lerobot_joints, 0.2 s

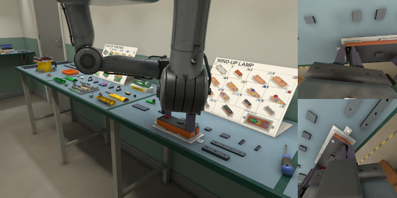R joints -11 6 -40 100 57 -87 27, 287 -102 858, 0 0 -100, -70 -72 0, 8. L joints -2 -5 -38 87 69 -85 134, 337 60 858, 0 -1 -100, -26 -97 1, 19. Torso joints 607. Base. Camera -362 -514 1245, 67 66 -34, 70 -71 0
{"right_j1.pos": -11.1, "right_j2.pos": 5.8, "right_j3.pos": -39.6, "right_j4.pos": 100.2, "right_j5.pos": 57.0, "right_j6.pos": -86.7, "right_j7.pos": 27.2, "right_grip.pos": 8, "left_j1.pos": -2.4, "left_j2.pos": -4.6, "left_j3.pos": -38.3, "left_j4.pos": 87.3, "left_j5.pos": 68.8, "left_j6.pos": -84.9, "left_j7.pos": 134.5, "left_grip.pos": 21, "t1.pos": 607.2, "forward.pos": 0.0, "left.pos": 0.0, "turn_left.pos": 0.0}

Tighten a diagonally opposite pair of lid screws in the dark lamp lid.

{"right_j1.pos": -10.3, "right_j2.pos": 2.6, "right_j3.pos": -39.0, "right_j4.pos": 98.2, "right_j5.pos": 69.8, "right_j6.pos": -85.7, "right_j7.pos": 42.3, "right_grip.pos": 0, "left_j1.pos": -2.7, "left_j2.pos": -4.8, "left_j3.pos": -37.9, "left_j4.pos": 87.0, "left_j5.pos": 68.4, "left_j6.pos": -84.1, "left_j7.pos": 134.4, "left_grip.pos": 21, "t1.pos": 607.0, "forward.pos": 0.0, "left.pos": 0.0, "turn_left.pos": 0.0}
